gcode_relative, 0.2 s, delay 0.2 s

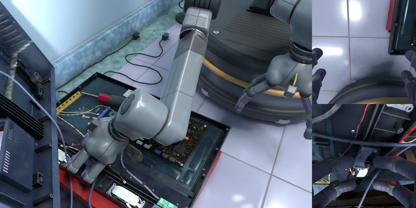R 736 -298 101, 19 -58 -79, 96 28 2, 30, tips 23 -24 156, 22 24 156, -22 24 156, -22 -24 156. L 421 96 203, 0 0 -100, 0 -100 0, 151, tips 22 88 176, 22 -88 176, -22 -88 176, -22 88 176. Camera 975 55 666, -63 -36 -69, -51 86 2

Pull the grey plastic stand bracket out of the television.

T1 G91 G1 X0.4 Y-0.5 Z-5.2 A0.0 B0.0 C0.0 S29.4
